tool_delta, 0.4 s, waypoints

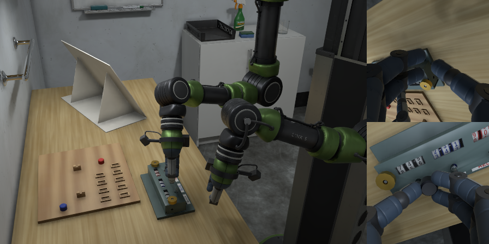R -26 619 850, -1 100 5, -1 -5 100, 9, tips 0 -15 144, 12 12 146, -12 11 146. L 82 597 747, -13 91 40, -22 36 -90, 6, tips 0 12 145, 12 -11 146, -12 -11 147. Base. Camera 710, 0 47 88, 100 -1 0

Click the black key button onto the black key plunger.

R478485504500499494491t500510497i500490496m500492497 L500500500500500500499t500500500i500500499m500501499 B500500500
